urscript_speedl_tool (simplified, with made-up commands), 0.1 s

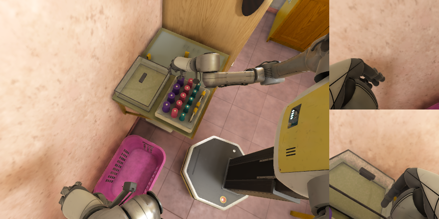R 77 791 509, -15 99 6, -85 -16 51, 15, tips 15 29 134, 17 73 135, 7 47 80, -11 44 71. L -179 570 -39, 0 100 0, 94 0 -35, 104, tips 9 10 133, 25 -112 135, 6 -113 135, -11 -113 131. Base. Camera 950, 3 93 37, 100 -3 0

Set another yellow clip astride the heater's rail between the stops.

right: speedl(in_tool([-0.089, 0.197, 0.058, -0.03, -0.16, 0.13]), a=5)
right: rq_move(221)
right: set_thumb([0.000, 0.000, 0.000])
right: set_index([0.000, 0.000, 0.000])
right: set_middle([0.000, 0.000, 0.000])
right: set_ring([0.000, 0.000, 0.000])
left: speedl(in_tool([0.000, 0.000, 0.000, 0.00, 0.00, 0.00]), a=5)
left: rq_move(0)
left: set_thumb([0.000, 0.000, 0.000])
left: set_index([0.000, 0.000, 0.000])
left: set_middle([0.000, 0.000, 0.000])
left: set_ring([0.000, 0.000, 0.000])
set_base([0.000, 0.000, 0.00])
